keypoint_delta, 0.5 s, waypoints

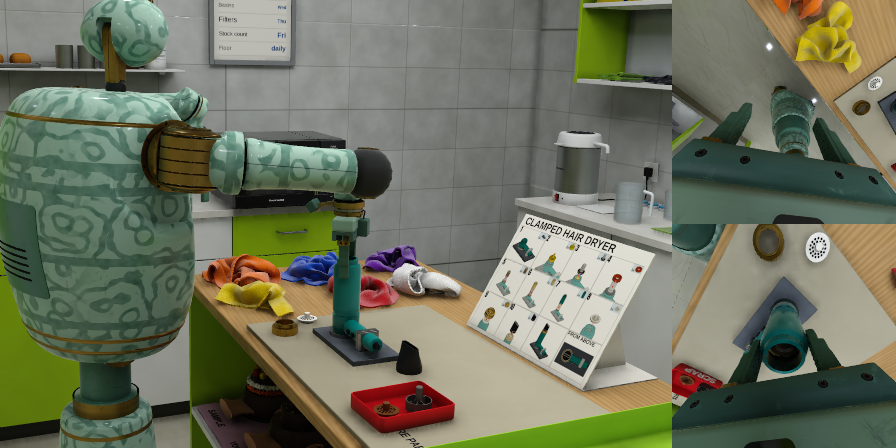R 36 475 1792, 1 100 -1, 21 1 98, 59. L -343 360 2016, -1 100 0, 85 0 -53, 86. Base. Camera 647, 1 21 98, 100 -3 0

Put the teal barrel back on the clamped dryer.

R500501501465500539535498462 L500500501 B500500500
